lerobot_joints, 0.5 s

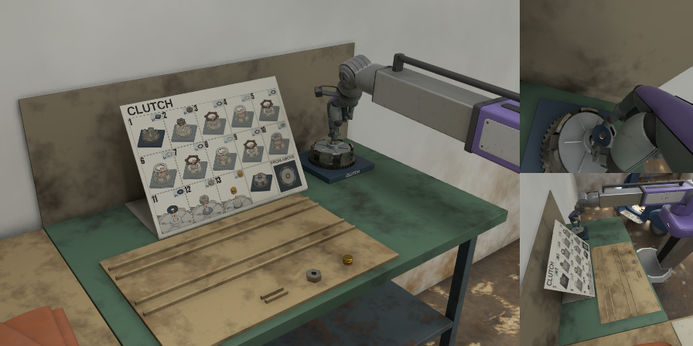R joints -5 92 248 -18 -60 32, 882 37 98, -1 1 -100, 93 -38 -2, 7, tips 15 28 122, 16 68 122, 7 32 70, -8 29 65, -17 31 57. Torso joints 638. Base. Camera -258 863 656, 80 -42 -44, -46 -89 1
{"j1.pos": -4.9, "j2.pos": 91.9, "j3.pos": 247.6, "j4.pos": -17.5, "j5.pos": -59.9, "j6.pos": 31.6, "grip.pos": 7, "thumb_x.pos": 15.3, "thumb_y.pos": 28.4, "thumb_z.pos": 121.6, "index_x.pos": 15.6, "index_y.pos": 68.0, "index_z.pos": 122.5, "middle_x.pos": 6.8, "middle_y.pos": 32.1, "middle_z.pos": 70.0, "ring_x.pos": -7.7, "ring_y.pos": 28.8, "ring_z.pos": 64.6, "little_x.pos": -17.1, "little_y.pos": 31.0, "little_z.pos": 56.9, "t1.pos": 637.8, "forward.pos": 0.0, "left.pos": 0.0, "turn_left.pos": 0.0}

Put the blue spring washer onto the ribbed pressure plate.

{"j1.pos": -4.9, "j2.pos": 90.4, "j3.pos": 246.6, "j4.pos": -17.8, "j5.pos": -58.6, "j6.pos": 32.2, "grip.pos": 0, "thumb_x.pos": 17.2, "thumb_y.pos": 40.4, "thumb_z.pos": 118.6, "index_x.pos": 17.1, "index_y.pos": 55.9, "index_z.pos": 119.9, "middle_x.pos": 6.8, "middle_y.pos": 32.0, "middle_z.pos": 69.9, "ring_x.pos": -8.7, "ring_y.pos": 28.8, "ring_z.pos": 62.6, "little_x.pos": -16.7, "little_y.pos": 31.0, "little_z.pos": 57.4, "t1.pos": 637.8, "forward.pos": 0.0, "left.pos": 0.0, "turn_left.pos": 0.0}
